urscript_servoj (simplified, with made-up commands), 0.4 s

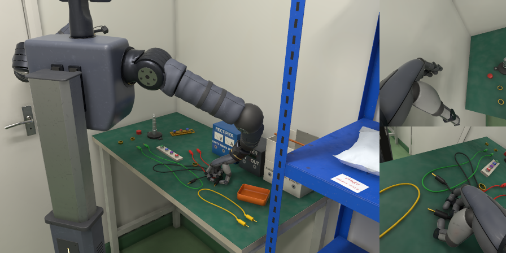R joints 13 65 -50 78 114 -64 -91, 305 -385 -2, -29 4 -96, 16 99 -1, 10, tips 18 29 106, 18 65 107, 7 43 71, -10 41 62, -22 39 57. L joints 60 45 -35 111 50 -101 40, 561 252 404, 0 0 -100, -100 0 0, 96, tips 15 12 123, 21 -106 124, 4 -106 125, -13 -107 122, -28 -104 102. Torso joints 873. Base. Camera -917 -641 785, 88 27 -39, 29 -96 0
right: servoj([0.2258, 1.1320, -0.8742, 1.3527, 1.9923, -1.1144, -1.5880])
right: rq_move(227)
right: set_thumb([0.018, 0.029, 0.106])
right: set_index([0.018, 0.065, 0.107])
right: set_middle([0.007, 0.043, 0.071])
right: set_ring([-0.010, 0.041, 0.062])
right: set_little([-0.022, 0.039, 0.057])
left: servoj([1.0393, 0.7890, -0.6024, 1.9383, 0.8792, -1.7541, 0.6923])
left: rq_move(0)
left: set_thumb([0.015, 0.012, 0.123])
left: set_index([0.021, -0.106, 0.124])
left: set_middle([0.004, -0.106, 0.125])
left: set_ring([-0.013, -0.107, 0.122])
left: set_little([-0.028, -0.104, 0.102])
set_torso([0.873])
set_base([0.000, 0.000, 0.0000])

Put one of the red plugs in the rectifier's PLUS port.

right: servoj([0.2136, 1.2376, -0.8409, 1.4938, 2.0219, -1.1182, -1.5145])
right: rq_move(226)
right: set_thumb([0.017, 0.029, 0.106])
right: set_index([0.018, 0.065, 0.108])
right: set_middle([0.007, 0.043, 0.074])
right: set_ring([-0.010, 0.041, 0.064])
right: set_little([-0.022, 0.039, 0.059])
set_base([0.000, 0.000, 0.0002])
